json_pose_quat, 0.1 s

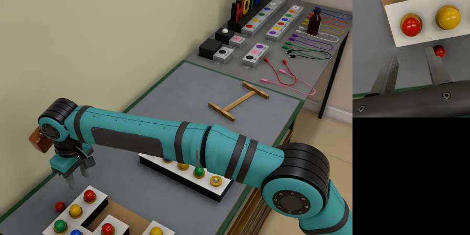R 942 251 115, 0 0 -100, -13 99 0, 41. Camera 309 613 927, 46 -59 -66, -80 -60 -2
{"arm": {"position": [0.942, 0.251, 0.115], "rotation": [0.001, -0.063, 0.998, -0.001], "gripper": 0.041}}

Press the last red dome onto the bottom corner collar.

{"arm": {"position": [0.974, 0.296, 0.088], "rotation": [0.002, -0.045, 0.999, 0.002]}}
